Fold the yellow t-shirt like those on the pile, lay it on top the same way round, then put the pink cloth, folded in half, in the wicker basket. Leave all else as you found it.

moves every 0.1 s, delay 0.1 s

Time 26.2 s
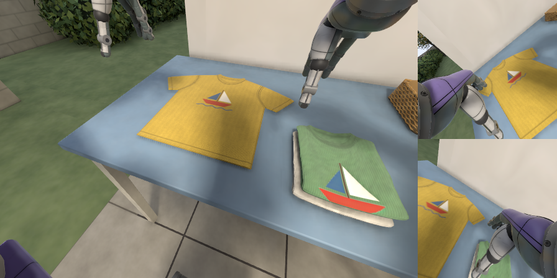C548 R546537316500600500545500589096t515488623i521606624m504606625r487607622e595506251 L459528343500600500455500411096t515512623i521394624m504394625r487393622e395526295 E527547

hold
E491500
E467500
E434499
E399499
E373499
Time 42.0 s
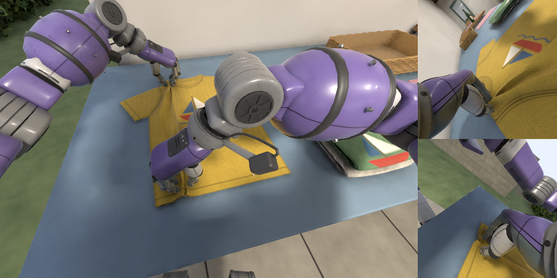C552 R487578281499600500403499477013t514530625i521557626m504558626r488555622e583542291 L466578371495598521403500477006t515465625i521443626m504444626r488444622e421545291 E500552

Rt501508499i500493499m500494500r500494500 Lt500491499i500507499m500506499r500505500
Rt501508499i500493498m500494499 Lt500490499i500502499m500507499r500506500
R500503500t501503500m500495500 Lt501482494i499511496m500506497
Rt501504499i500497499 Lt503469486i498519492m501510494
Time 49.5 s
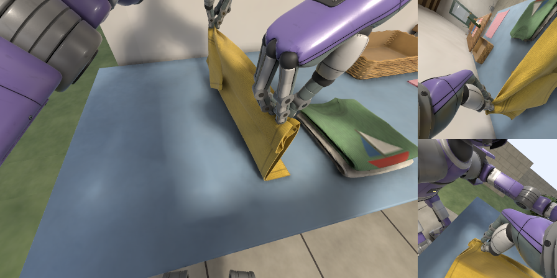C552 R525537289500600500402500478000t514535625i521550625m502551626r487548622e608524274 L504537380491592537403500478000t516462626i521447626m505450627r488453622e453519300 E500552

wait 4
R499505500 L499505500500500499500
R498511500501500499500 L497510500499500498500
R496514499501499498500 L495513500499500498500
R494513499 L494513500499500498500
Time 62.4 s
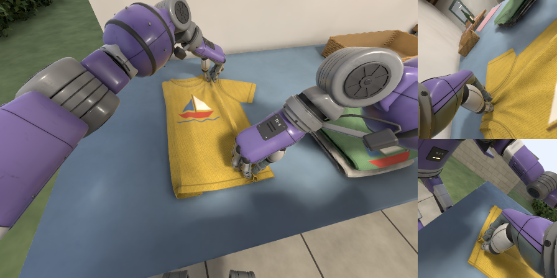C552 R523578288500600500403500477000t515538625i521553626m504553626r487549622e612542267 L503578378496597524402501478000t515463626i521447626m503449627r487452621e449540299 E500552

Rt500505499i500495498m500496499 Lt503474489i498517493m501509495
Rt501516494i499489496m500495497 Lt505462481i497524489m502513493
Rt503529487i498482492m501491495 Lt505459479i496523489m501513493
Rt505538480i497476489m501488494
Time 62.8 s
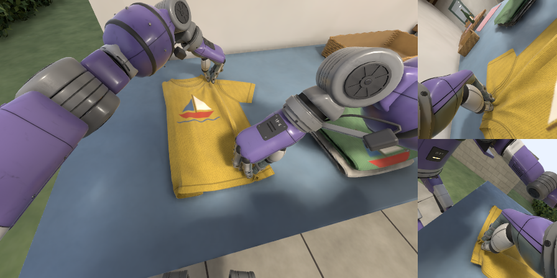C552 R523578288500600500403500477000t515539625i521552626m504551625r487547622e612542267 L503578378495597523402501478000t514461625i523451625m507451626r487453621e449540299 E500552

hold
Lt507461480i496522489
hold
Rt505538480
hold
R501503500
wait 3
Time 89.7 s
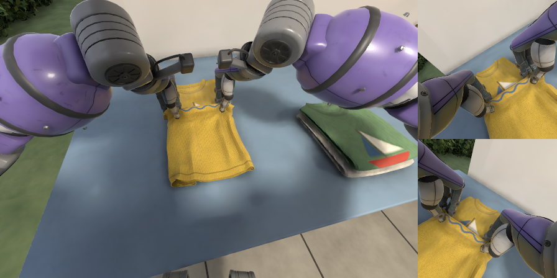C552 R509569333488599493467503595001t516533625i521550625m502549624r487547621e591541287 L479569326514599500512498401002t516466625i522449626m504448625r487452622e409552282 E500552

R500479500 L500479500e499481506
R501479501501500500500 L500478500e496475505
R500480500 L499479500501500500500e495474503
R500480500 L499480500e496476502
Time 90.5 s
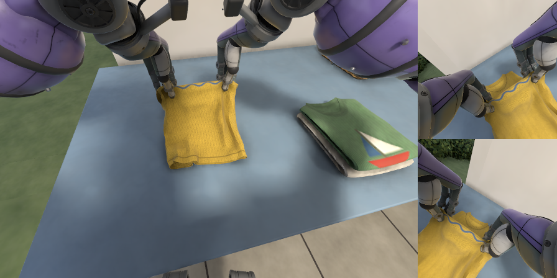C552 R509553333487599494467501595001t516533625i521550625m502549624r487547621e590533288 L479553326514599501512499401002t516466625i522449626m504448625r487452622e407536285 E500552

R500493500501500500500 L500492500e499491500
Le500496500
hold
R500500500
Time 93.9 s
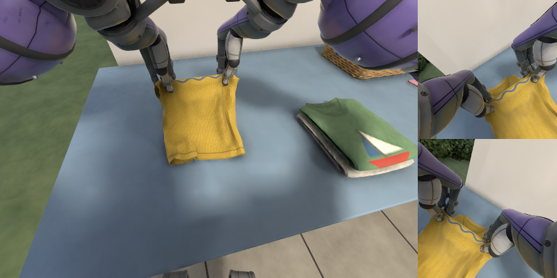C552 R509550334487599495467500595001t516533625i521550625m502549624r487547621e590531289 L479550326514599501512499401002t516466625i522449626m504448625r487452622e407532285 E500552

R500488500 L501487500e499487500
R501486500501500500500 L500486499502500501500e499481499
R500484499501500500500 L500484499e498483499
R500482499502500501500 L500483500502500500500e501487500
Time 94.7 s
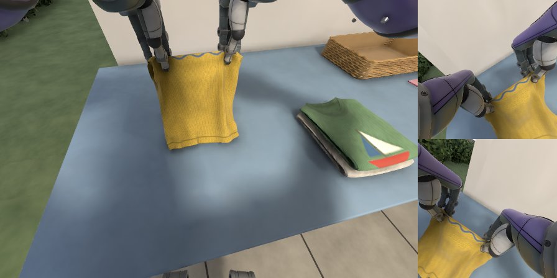C552 R509537333486599499467497595001t516533625i521550626m502549624r487547621e588525290 L479537327513599506512504401002t516465625i522449626m504448625r487452622e407520285 E500552

R500479500502500501500 L500480500
R500479500e498487500 L500479500502500501500e502483499
R500479500502500501500e498486499 L500479500e500477494
R500480499 L500480499502500500500
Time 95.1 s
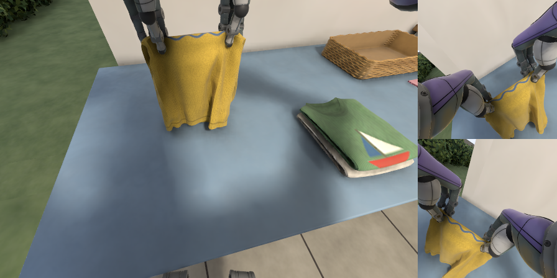C552 R509528333485599501468494594001t516534625i521550626m502549624r487547621e587520290 L479528326513599508512506401002t516465625i522448626m504448625r487452622e408515284 E500552

R500481500502500500500 L500481499502500500500
R499482500 L500483500
R500483500501500500500 L500483500501500500500
R500485499501500501500 L500484500501500500500
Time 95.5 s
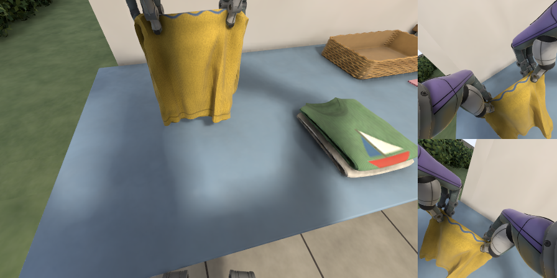C552 R509521333485599503468492594001t516534625i521550626m502549624r487547621e586516290 L479521326512599510512508401002t516465625i522448626m504448625r487452622e409508283 E500552

R500486499 L500486500502500500500
R500489500501500500500 L500489500
R500491500501500500500 L500491500
R500495500 L500495500
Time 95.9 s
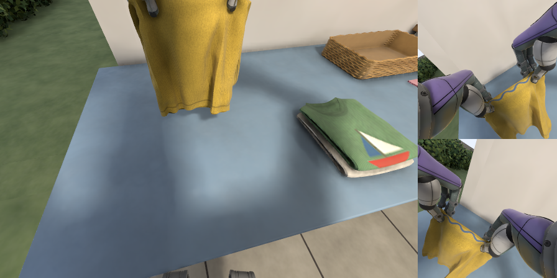C552 R509516333484599504468491594001t516534625i521550626m502549624r487547621e585513290 L479516326513599512512510401002t516465625i522448626m504448625r487452622e410506283 E500552

hold
hold
hold
hold
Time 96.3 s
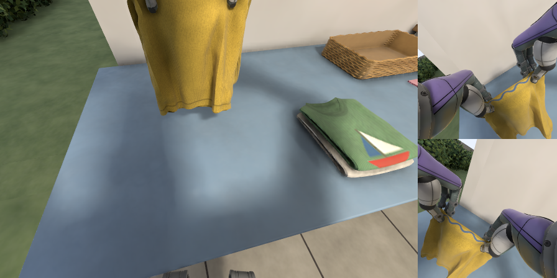C552 R509515333484599505468490594001t516534625i521550626m502549624r487547621e585512290 L479515326513599512512510401002t516465625i522448626m504448625r487452622e410505283 E500552

hold
hold
hold
hold
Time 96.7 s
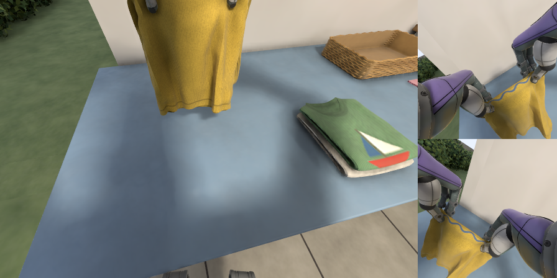C552 R509515333484599505468490594001t516534625i521550626m502549624r487547621e585512290 L479515326513599512512510401002t516465625i522448626m504448625r487452622e410505283 E500552

hold
hold
hold
hold
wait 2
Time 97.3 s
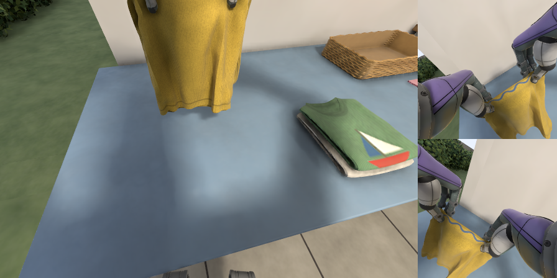C552 R509515333484599505468490594001t516534625i521550626m502549624r487547621e585512290 L479515326513599512512510401002t516465625i522448626m504448625r487452622e410505283 E500552

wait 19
B499498500
B498496501
B497493502
B496490503
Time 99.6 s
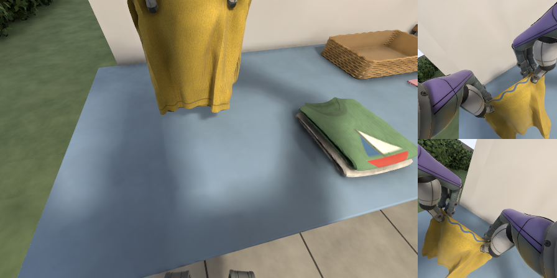C552 R509515333484599505468490594001t516534625i521550626m502549624r487547621e584512290 L479515326513599512512510401002t516465625i522448626m504448625r487452622e410505283 E500552

B495487504
B493484505
B492481505
B491479506
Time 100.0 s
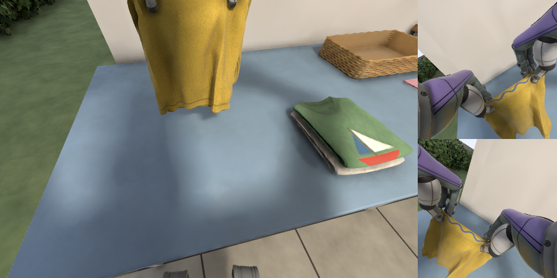C552 R509515333484599505468490594001t516534625i521550626m502549624r487547621e585512290 L479515326513598512512510401002t516465625i522448626m504448625r487452622e410505283 E500552

B490476507
B489473508
B488472508
B487470508
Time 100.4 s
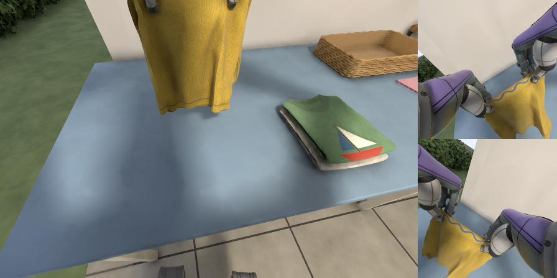C552 R509515333484599505468490594001t516534625i521550626m502549624r487547621e583512291 L479515326513598512512510401002t516465625i522448626m504448625r487452622e409505284 E500552

B486467509
B486464510
B485463511
B484462511
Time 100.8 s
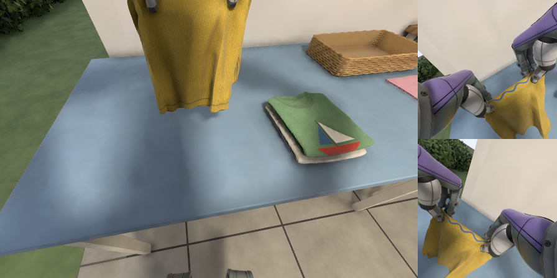C552 R509515333484599505468490594001t516534625i521550626m502549624r487547621e583512291 L479515326513598512512510401002t516465625i522448626m504448625r487452622e408505284 E500552

B483461511
B483460511
B483459511
B483458512
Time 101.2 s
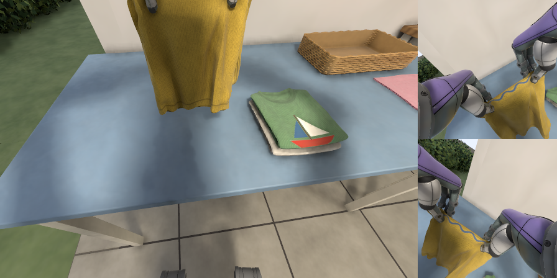C552 R509515333484599505468490594001t516534625i521550626m502549624r487547621e585512290 L479515326513598512512510401002t516465625i522448626m504448625r487452622e410505283 E500552

B483457512
Lm501511495 B482457512
B482457512
B482458512
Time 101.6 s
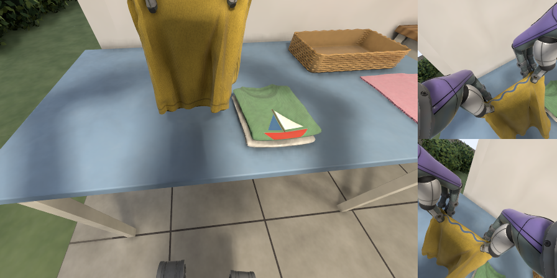C552 R509515333484599505468490594001t516534625i521550626m502549624r487547621e583512291 L479515326513599512512510401002t516465625i522448626m505448625r487452622e408505285 E500552

B483458512
B483459512
B484460511
L499500500 B483460511
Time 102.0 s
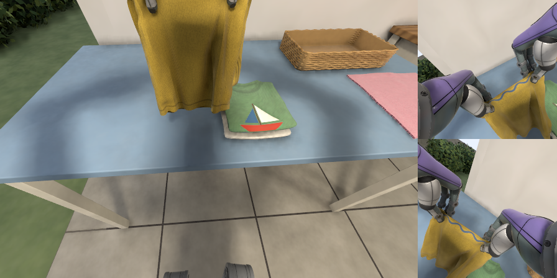C552 R509515333484599505468490594001t516534625i521550626m502549624r487547621e583512291 L479515326513599512512510401002t516465625i522449626m505448625r487452622e408505285 E500552

B484461511
B485463511
B486465510
R499500501 B486467509
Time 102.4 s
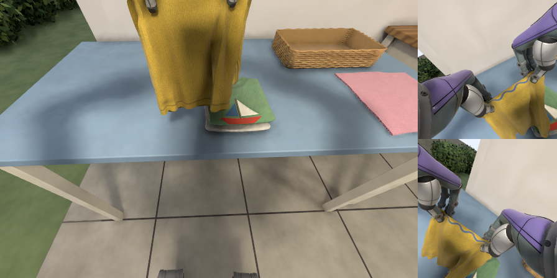C552 R509515333484599505468490594001t516534625i521550626m502549624r487547621e583512291 L479515326513598512512510401002t516465625i522449626m505448625r487452622e408505284 E500552

B487470508
B487471508
B489474508
B490476507
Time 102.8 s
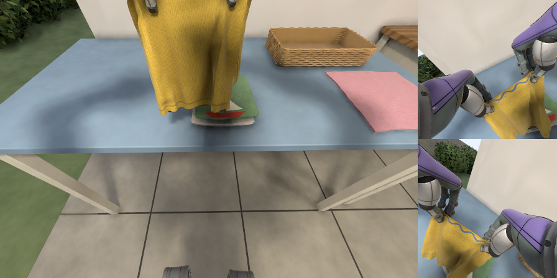C552 R509515333484599505468490594001t516534625i521550626m502549624r487547621e583512291 L479515326513598512512510401002t516465625i522449626m505448625r487452622e409505284 E500552

B491478506
B492481505
B493484505
B494487504
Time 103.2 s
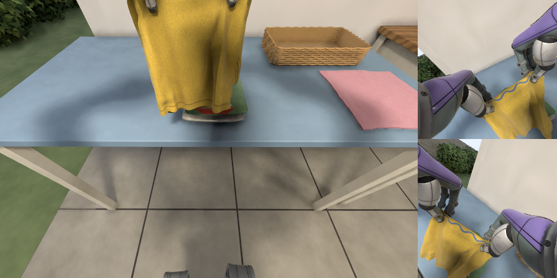C552 R509514333484599505468490594001t516534625i521550626m502549624r487547621e584512291 L479515326512599512512510401002t516465625i522449626m505448625r487452622e409505284 E500552

B496489503
B497492502
B498495501
hold
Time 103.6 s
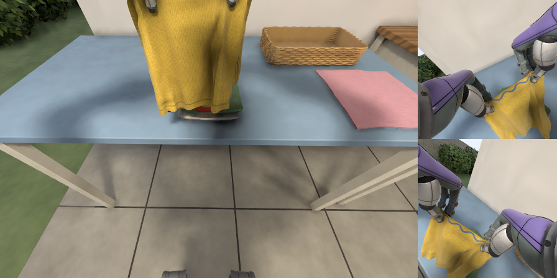C552 R509515333484599505468490594001t516534625i521550626m502549624r487547621e584512290 L479515326512599512512510401002t516465625i522449626m505448625r487452622e410505283 E500552

hold
hold
hold
hold
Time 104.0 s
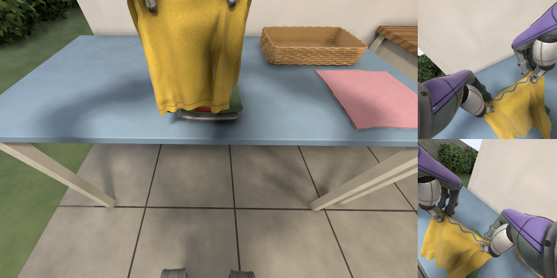C552 R509515333484599505468490594001t516534625i521550626m502549624r487547621e585512290 L479515326513599512512510401002t516465625i522449626m505448625r487452622e410505283 E500552

hold
hold
hold
hold
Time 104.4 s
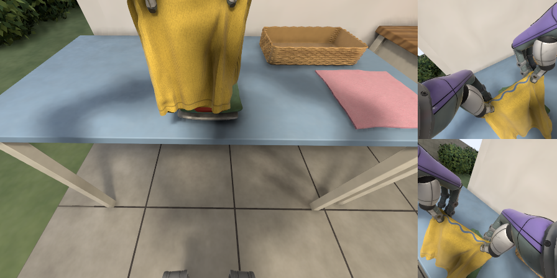C552 R509515333484599505468490594001t516534625i521550626m502549624r487547621e585512290 L479515326513599512512510401002t516465625i522449626m505448625r487452622e410505283 E500552

hold
hold
hold
hold
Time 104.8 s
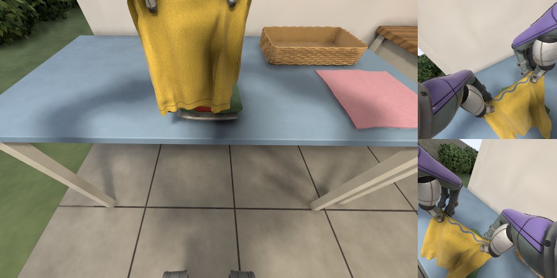C552 R509515333484599505468490594001t516534625i521550626m502549624r487547621e585512290 L479515326513599512512510401002t516465625i522449626m505448625r487452622e410505283 E500552

hold
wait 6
R501500503 L500500503
R501500507501501500500 L501500507501501500500
R501500510 L502500511
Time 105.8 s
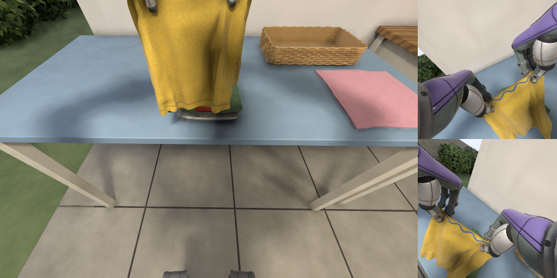C552 R509514334484599505468490594001t516534625i521550626m502549624r487547621e585512290 L479515327513598512512510401002t516465625i522449626m505448625r487452622e410505283 E500552

R502500513501501500500 L502500514501501500500
R503500515501502500500 L502500517501502500500
R503500517502502501500 L502499519502502500500
R503499519502502501500 L502499522502502500500
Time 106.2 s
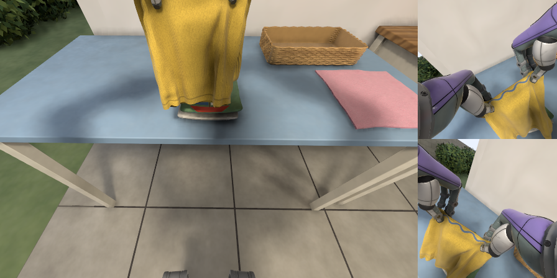C552 R510515339484598506470489595001t516534625i521550626m502549624r487547621e584513291 L480515332513598513510512401002t516465625i522448626m505448625r487452622e411506285 E500552

R503499521502502500500 L503499524502502500500
R503499523503503500500 L503500525502503500500
R503500524503503501500 L503500526503503500500
R504500525503503501500 L503500527503503500500
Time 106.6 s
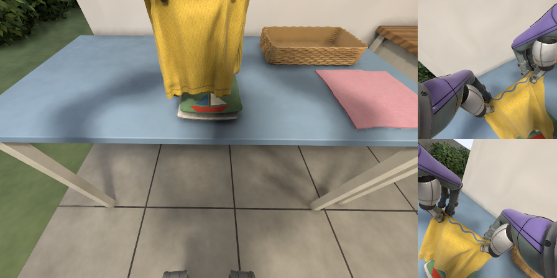C552 R511514347483598510473486595001t516534625i521550626m502549624r487547621e582513292 L481514342513598515507514401002t516465625i522448626m505448625r487452622e414507287 E500552

R504500525503503501500 L503499529503503500500e507501504
R504500527503504500500 L503500530503503499500e509500505
R504500527503504500500 L504499530503503499500
R504499527503503501500 L503499530503503500500
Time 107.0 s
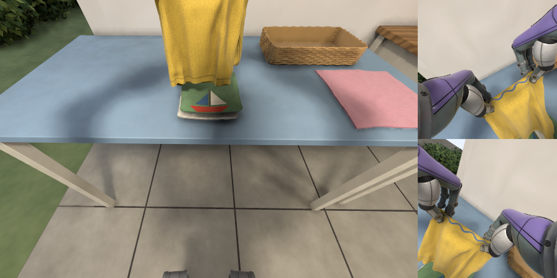C552 R512514358483598514477482596001t516534625i521550626m502549624r487547621e579513293 L482514354514598517502517402002t516465625i522448626m505448625r487452622e418508289 E500552

R504499527503503501500 L503500531504503500500
R504500527503504501500e491496503 L503501530504503500500
R503500527504504500500 L503500530504503500500
R504499526504504500500 L503499529503503500500
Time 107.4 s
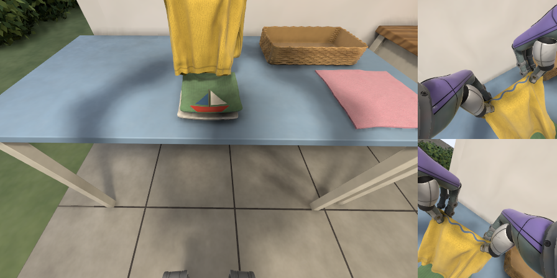C552 R514514371483597519483478596001t516534625i521550626m502550624r487547621e573512295 L484514368515597521497522402002t516465625i522448626m505448626r487452622e425509292 E500552

R504500525503503501500 L503500528503503499500
R504500524503503501500 L503500527503503499500
R503501524503503501500 L502500526503503500500
R502501522503503500500 L502500525503503500500
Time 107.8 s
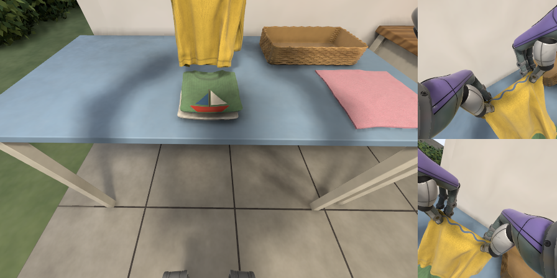C552 R516514380483596523487475596001t515534625i521550626m502550624r487547621e569512296 L485514378516596523493525403002t516465625i522448626m505448626r487452622e430509294 E500552

R502503522503502500500 L502502524503502500500
R501506520 L501505523503501500500
R501509518502500500500 L500508520
R500511516502500500500 L500511518502500500500
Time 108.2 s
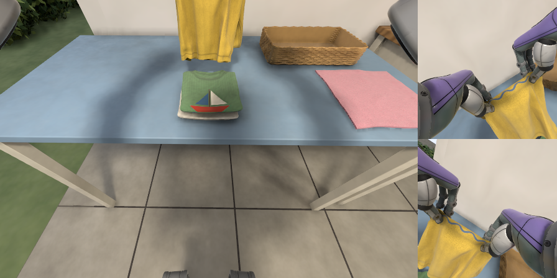C552 R516515389483595526489472595001t515534625i521550626m502550624r487547621e563511297 L485515388516595526490528404002t516465625i522448626m505448626r487452622e438509296 E500552

R500511515 L500512516
R500510513 L499511514502500500500
R499509511502500500500 L500509512
R500507508 L499508510
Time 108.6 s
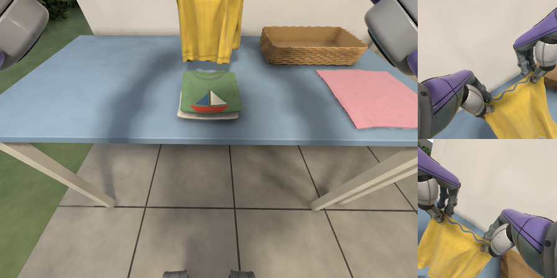C552 R516519396483595527489471595001t515534625i521550626m502550624r487547621e558512298 L485519395517595527490529405002t516465625i522448626m505448626r487452622e443511298 E500552

R500505506i497476488 L500506507501499499500
R500503504 L500503504
L499501501501500500500
R500500500
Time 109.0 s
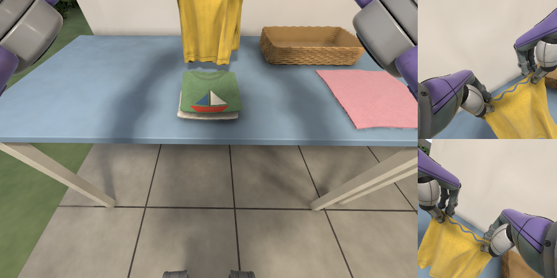C552 R516522398483594529489469595001t516534625i522550626m502550624r487547621e556513299 L485522398517594529491531405002t516465625i522448626m505448626r487452622e445512298 E500552

hold
hold
hold
hold
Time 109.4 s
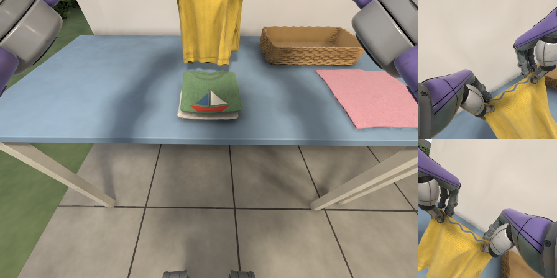C552 R516522398483594529489469594001t516534625i522550626m502550624r487547621e556513299 L485522398517594529490531405002t516465625i522448626m505448626r487452622e445512298 E500552

hold
hold
hold
hold
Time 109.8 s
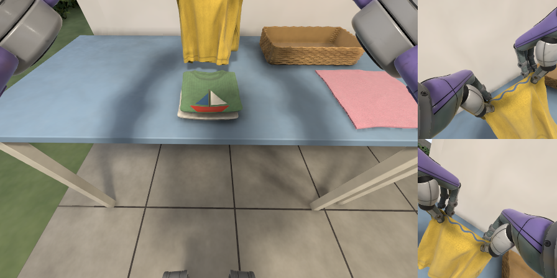C552 R516522398483594529489469594001t516534625i522550626m502550624r487547621e556513299 L485522398517594529490531405002t516465625i522448626m505448626r487452622e445512298 E500552

hold
hold
hold
hold
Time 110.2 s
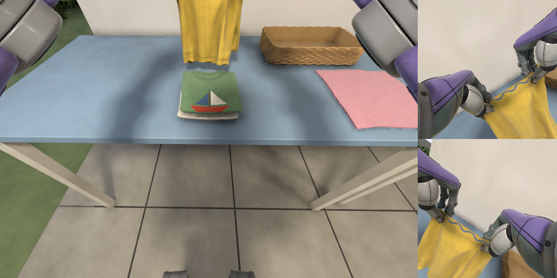C552 R516522398483594529489469594001t516534625i522550626m502550624r487547621e556513299 L485522398517594529490531405002t516465625i522448626m505448626r487452622e445512298 E500552

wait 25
R500504500 L500504500
R500509499 L500509499e494504501
R500513498 L500513499e491506500
R500513497500500501500 L501513498e490506500
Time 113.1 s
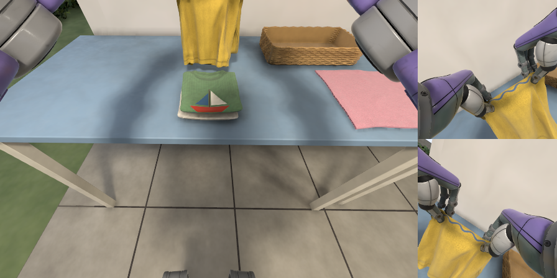C552 R516525398483594529489469594001t516534625i522550626m502550624r487547621e557515299 L485525398517594529490531405002t516465625i522448626m505448626r487452622e444514298 E500552

R500513497 L500512497
R500510496 L500509496
R499506494e511504498 L499506494
R500506492e512504498 L499506492
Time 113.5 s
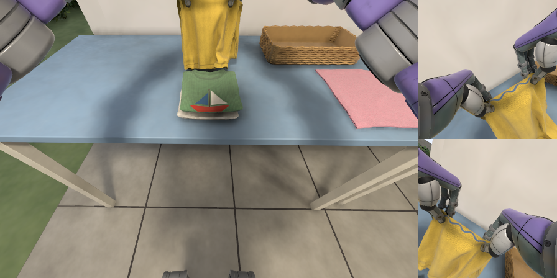C552 R516528397483594529490469594001t516534625i522550626m502550624r487547621e561518299 L485528397517594529490531405002t516465625i522448626m505448626r487452622e440515298 E500552

R500504489e515504497 L500504489
R500503486501500500500 L500504487500500500500
R500502482 L500502483501500500500
R500502480 L500501479
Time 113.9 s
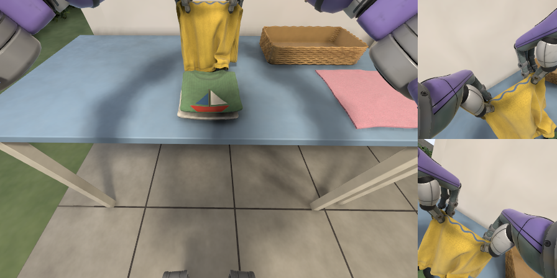C552 R516530392483594530490468594001t516534625i522550626m502550624r487547621e567521298 L485530392517594530490532406002t516465625i522448626m505448626r487452622e434518297 E500552

R500502478500500501500 L500502478501500500500
R500502478501500501500 L500502478
R501502478 L500503478
R500504479 L500503478501500499500
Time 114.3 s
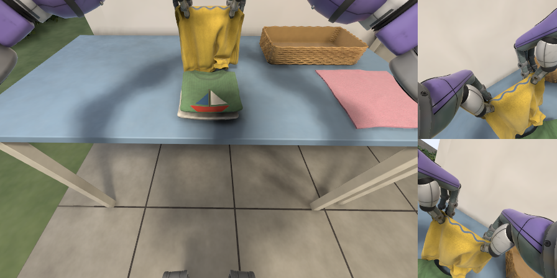C552 R516531383482593532490466594001t516534625i522550626m502550624r487547621e575524296 L485531383517593531491533406002t516465625i522448626m505448626r487452622e426520295 E500552

R500504481500500500500 L500504480
R500505482501500500500 L500505482
R500506484 L500506484500501500500i496524488
R500507485e510503495 L500507485501501500500
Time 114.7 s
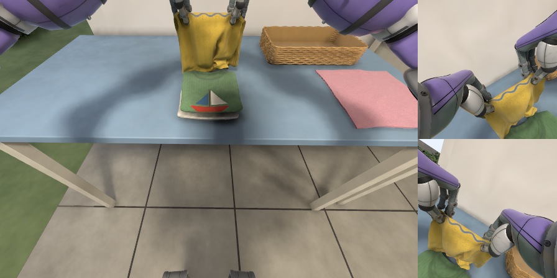C552 R516533375482593533491465593001t516534625i522550626m502550624r487547621e581526294 L485533375518593533491535407002t516465625i522448626m505448626r487452622e419522292 E500552

R500508486501499500500e510503495 L500508486501500500500
R500508486e510504495 L500508486
R500510487501500500500t504537482 L501509487500500500500t503462482
R500508488 L500508488501500500500
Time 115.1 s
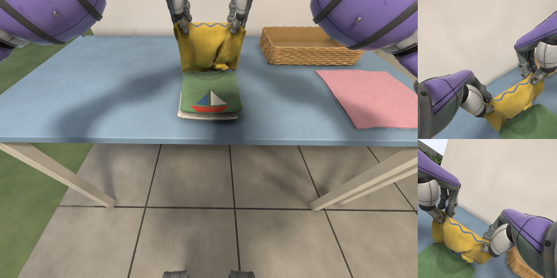C552 R516537369482592534490463593001t516534625i522550626m502550624r487547621e586529291 L485537369518592534491536407002t516465625i522448626m505447626r487452622e414525290 E500552

R500508488 L500509489
R500507490 L500508490e493502496
R500505494500500500500 L500505494500500500500e495499497
hold
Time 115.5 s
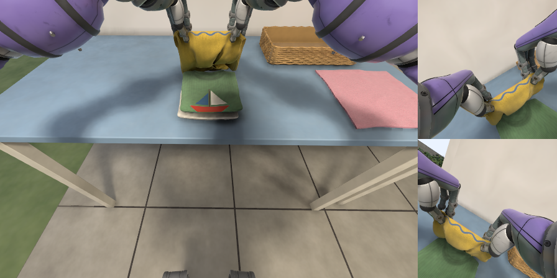C552 R516539365482592535490463592001t516534625i522550626m502550624r487547621e588531290 L485539365518592535491537407002t516465625i522448626m505447626r487452622e412527289 E500552

hold
hold
L500500500
R500500500
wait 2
R500501497501500500500 L500501497501500500500
R500501493 L500502493
R500502489501500500500 L500502489501500500500
